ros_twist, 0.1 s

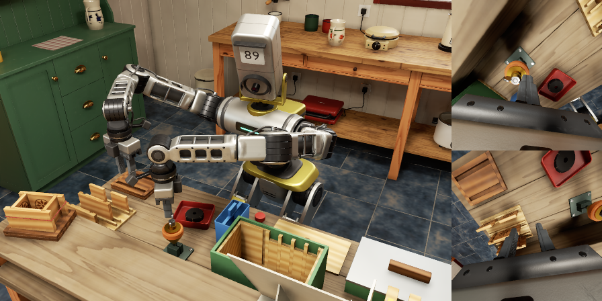R 480 -197 990, 0 0 -100, 1 100 0, 38. L 505 -6 943, 0 0 -100, -73 -68 0, 0. Base. Camera 1100 675 1687, -67 -53 -52, -61 79 -2

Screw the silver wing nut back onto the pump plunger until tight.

right_twist: {linear: {x: 0.000, y: 0.000, z: 0.000}, angular: {x: 0.00, y: 0.00, z: 0.00}}
right_gripper: {position: 0.038}
left_twist: {linear: {x: -0.005, y: 0.018, z: 0.070}, angular: {x: 0.00, y: 0.00, z: 0.00}}
left_gripper: {position: 0.000}
cmd_vel: {linear: {x: 0.000, y: 0.000}, angular: {z: 0.00}}
